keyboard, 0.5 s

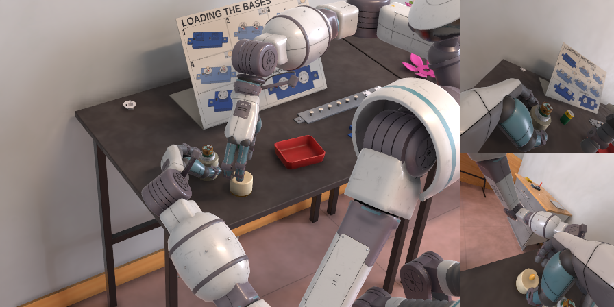R 71 1132 1427, 0 100 0, -34 0 -94, 62, tips 21 17 153, 30 99 155, 6 99 155. L -15 1178 1480, 67 49 56, 64 -1 -76, 47, tips 22 -25 153, 30 -92 155, 6 -93 155. Camera 1214, 2 61 79, 100 -4 0

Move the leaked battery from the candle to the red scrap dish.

R> a69 r33 w49 x14 thumb 1 8 -1 index 0 -7 0 middle 0 -5 0 L> x15
